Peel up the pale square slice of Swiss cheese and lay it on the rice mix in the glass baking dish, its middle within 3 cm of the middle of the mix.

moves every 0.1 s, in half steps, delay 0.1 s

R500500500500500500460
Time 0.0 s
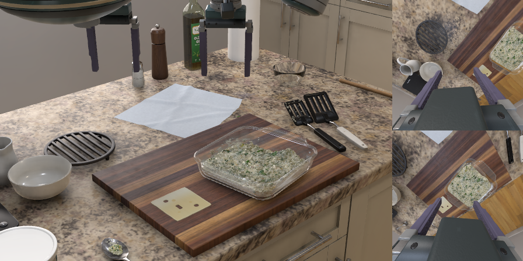C526 R516618556500600500599500490080e549561511 L456616562500600500599500490080e401560566

R494512489500508500460
R489532474500520500460
R480554454501528502460
R473570440501530502460
R468580431501532502468
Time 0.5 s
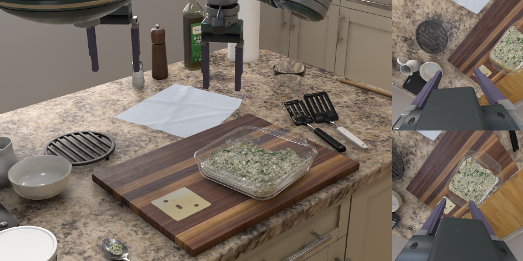C526 R513625549500600500597501476052e549562508 L456616562500600500599500490080e401560566

R466582427501532502500
R468582427501532502500
R466582427501530502500
R467584429501530502500
R470586430501530502500
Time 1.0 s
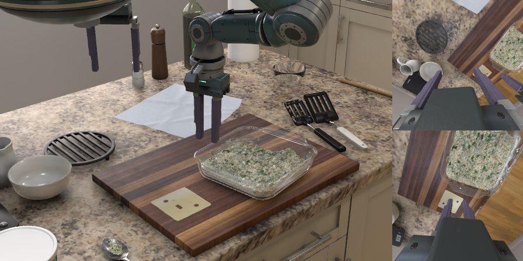C526 R504647531498600501587502450025e545569495 L456616562500600500599500490080e401560566

R472586434501532502500
R473588440501532502500
R476578451500532500500
R485562467500530500500
R493538483501524502500
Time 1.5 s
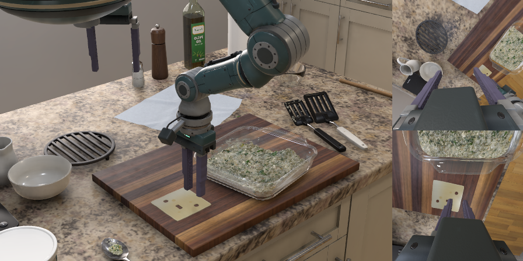C526 R497668516498600502569503428025e533577483 L456616562500600500599500490080e401560566

R499516494
hold
hold
R501516497
R499532494
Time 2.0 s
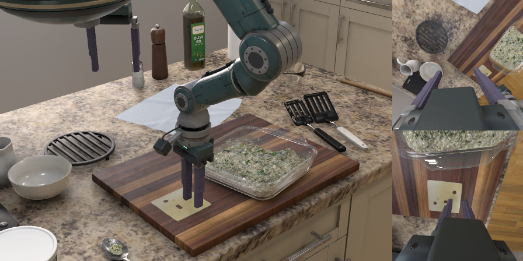C526 R497672514497600503563504423025e530578481 L456616562500600500599500490080e401560566

R499534494500502500500
R499522498
R501512502
R501508502500500500481
hold
hold
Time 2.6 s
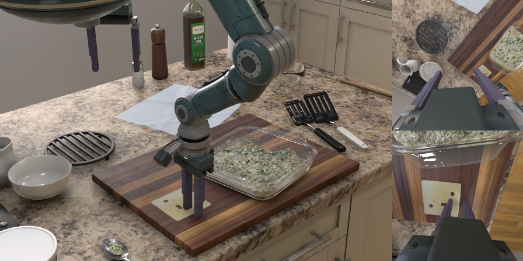C526 R497677513497600503563504422025e527580482 L456616562500600500599500490080e401560566

hold
hold
hold
hold
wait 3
R505488493501484502500
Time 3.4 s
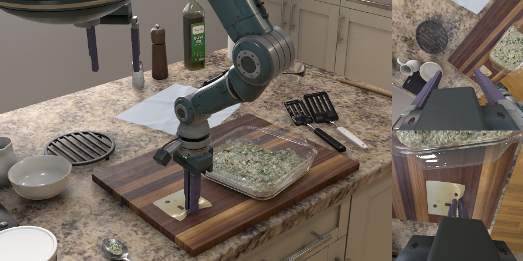C526 R496677515496600504563505422004e527580482 L456616562500600500599500490080e401560566

R506468494503468505500
R505444504506462511500
R505428509507462512500
R505414509507462512500e569438522
R504408512507462512500e567430532
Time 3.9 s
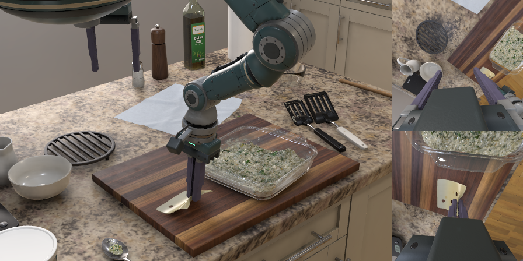C526 R497667515489599506579512439003e537573483 L456616562500600500599500490080e401560566

R507406517508460511500
R508410519508460511500
R507426517507462512500
R505446513507464512500
R503470510505476509500
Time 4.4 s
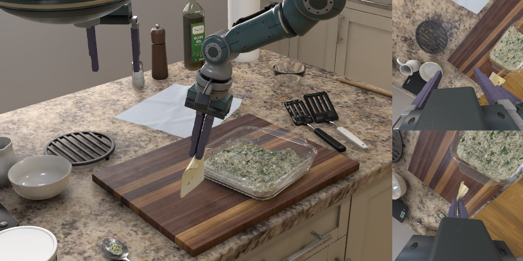C526 R499645518477597506592524470003e552554491 L456616562500600500599500490080e401560566

R500488504
hold
hold
hold
hold
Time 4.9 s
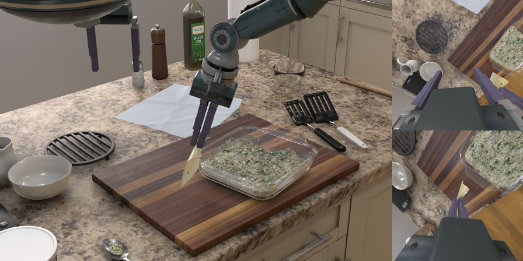C526 R499641520473596506594528480003e554549494 L456616562500600500599500490080e401560566

R506500515502484495500
R513500534503470489500
R524498558504462486500
R534500568501460486500
R546506569501460486500
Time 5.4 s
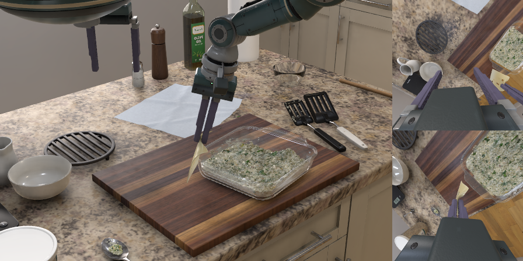C526 R502641526478597503597522497003e553553496 L456616562500600500599500490080e401560566

R552518560502460487500
R552534547504460486500
R547546538504460486500
R544550531504460486500
R544546531504460486500
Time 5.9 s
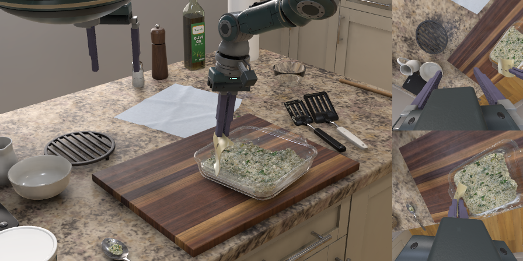C526 R514647540489599499594511531003e550560502 L456616562500600500599500490080e401560566

R545534533503460485500
R547524534504464486500
R548522535502476492500
R547522534
R543526534
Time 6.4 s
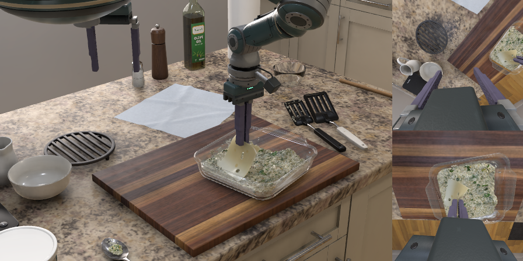C526 R526656548499600500581501558003e547565507 L456616562500600500599500490080e401560566

R541530530
R537536528
R532538522501500497500
R523536517
R516530512
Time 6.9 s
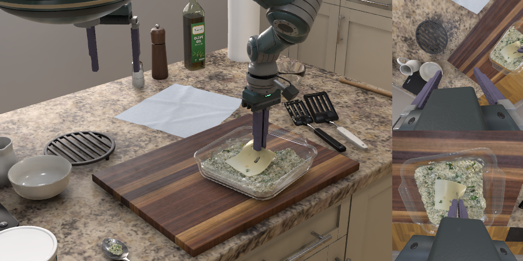C526 R536664556500600500581501559003e543570512 L456616562500600500599500490080e401560566

R508518507
hold
hold
hold
R500500500500500500519
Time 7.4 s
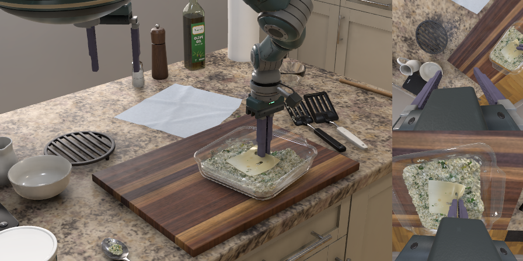C526 R538668557500600500581500559003e540573514 L456616562500600500599500490080e401560566

hold
hold
hold
hold
hold
R500484500500500500518
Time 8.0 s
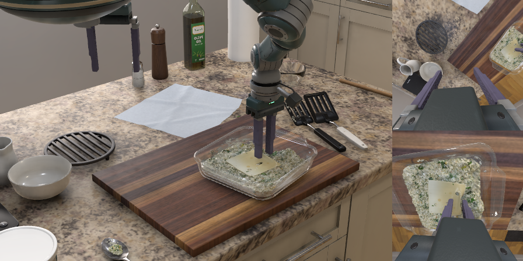C526 R538668557500600500581500559022e540573514 L456616562500600500599500490080e401560566

R500456500
R502426499500500500540
R502406499500500500540
R502406499
R500420500
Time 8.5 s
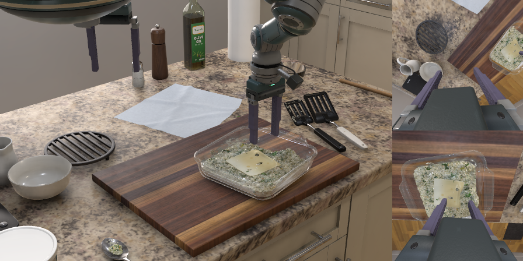C526 R538655557501600500581499559058e547565511 L456616562500600500599500490080e401560566

R498448501
R498476501
R500494500
hold
hold
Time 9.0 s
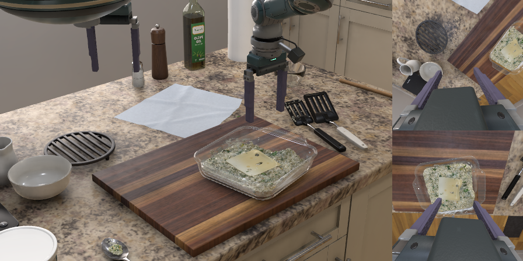C526 R538643557500600500581500559080e551558509 L456616562500600500599500490080e401560566

hold
hold
hold
hold
hold
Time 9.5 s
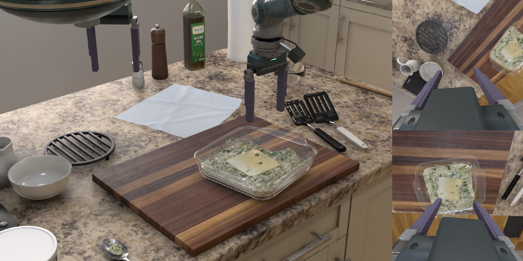C526 R538643557500600500581500559080e551558509 L456616562500600500599500490080e401560566

hold
hold
hold
hold
hold
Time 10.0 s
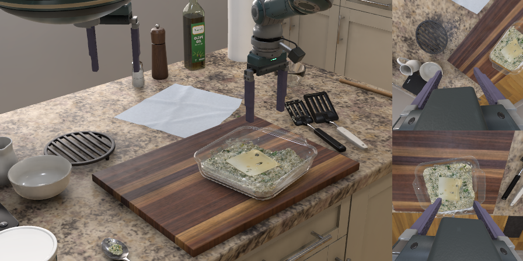C526 R538643557500600500581500559080e551558509 L456616562500600500599500490080e401560566

done
